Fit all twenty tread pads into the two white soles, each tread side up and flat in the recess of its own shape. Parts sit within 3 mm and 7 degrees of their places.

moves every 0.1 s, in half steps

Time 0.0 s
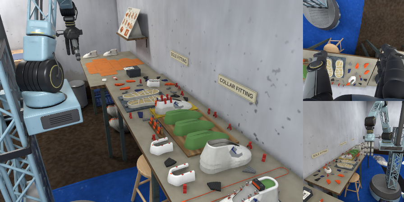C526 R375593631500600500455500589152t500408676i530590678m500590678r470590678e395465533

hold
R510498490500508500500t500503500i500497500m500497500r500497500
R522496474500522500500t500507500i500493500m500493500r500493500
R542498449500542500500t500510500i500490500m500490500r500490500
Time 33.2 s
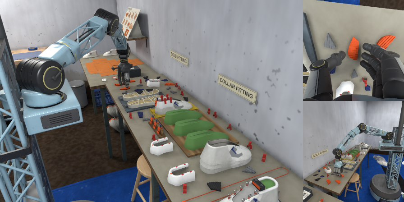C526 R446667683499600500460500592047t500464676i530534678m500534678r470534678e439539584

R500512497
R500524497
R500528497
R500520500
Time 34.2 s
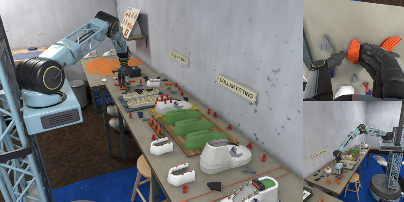C526 R446673683500600500460500592046t500464676i530534678m500534678r470534678e439542585

Rt500508500i500492500m500492500r500492500
Rt500511500i500490500m500489500r500490500
R500504500500500500500t500503500i500499500m500499500r500499500
Rt500505499i500498500m500499500r500498500
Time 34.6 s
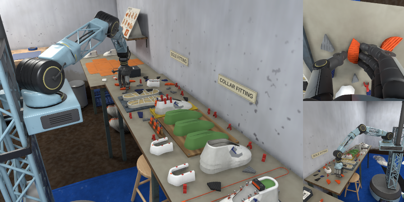C526 R446673683500600500460500592033t500470676i530527678m500527678r470527678e439542585

Rt500505498i500499499m500499499
Rt500506498i500497499m500497499r500497499
hold
Rt500505499
hold
R499500499
R500484494500506500500
R504462484500516500500
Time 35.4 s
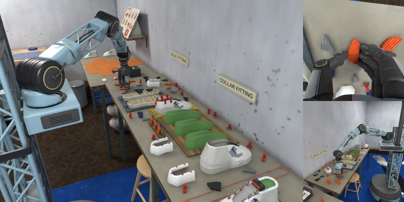C526 R446672682500600500462500592031t500472675i530526678m500526677r470526677e439541584

R510444463500540500500
R515440440500562500500
R519448427500578500500
R520458423500584500500
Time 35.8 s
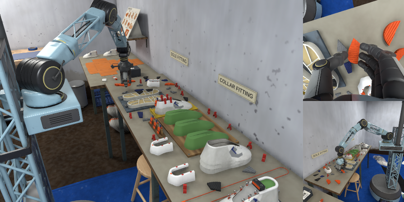C526 R449661672500600501500499600031t500472675i530526678m500526677r470526677e438524578

R521470421499586501500
R521478421499586501500
R520482420497586500500
R520486420497586500500
